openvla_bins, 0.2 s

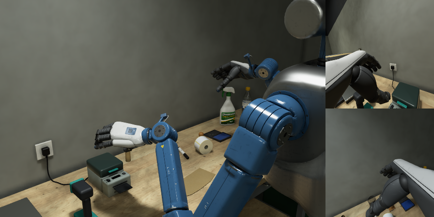R 282 -145 1774, -79 51 34, -2 -57 82, 136, tips 21 -15 175, 30 148 177, 6 149 178, -18 150 173, -40 147 146. L -208 149 1459, -45 49 74, 87 43 25, 96, tips 22 -8 177, 30 -125 178, 6 -125 178, -18 -125 173, -39 -133 153. Camera 945, -1 -94 -35

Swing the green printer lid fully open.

128 128 128 128 128 128 255 128 128 128 128 128 128 128 128 128 128 128 128 128 128 128 131 144 162 89 127 146 159 128 128 128 128 125 128 128 126 128 128 129 128 128 133 128
